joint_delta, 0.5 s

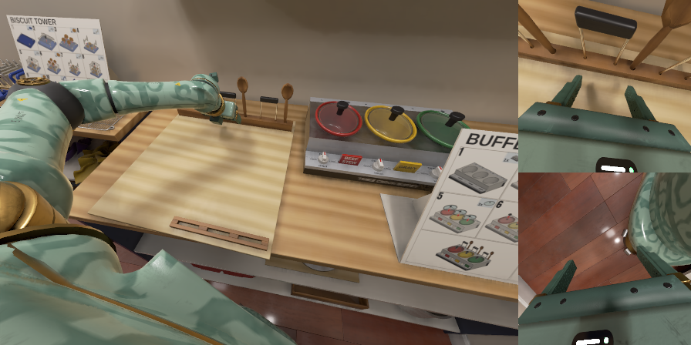R joints 30 32 -122 56 -135 22 -118, 83 -323 407, -26 0 -97, -1 100 0, 110. L joints 90 66 -93 96 67 -65 77, 616 440 909, 61 19 -77, 27 -96 -3, 78. Torso joints 278. Base. Head 30 50. Camera 158 39 1308, 56 32 -77, 50 -87 0

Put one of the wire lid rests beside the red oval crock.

R500500500501499501501500 L514498474496488515516500 B500500500
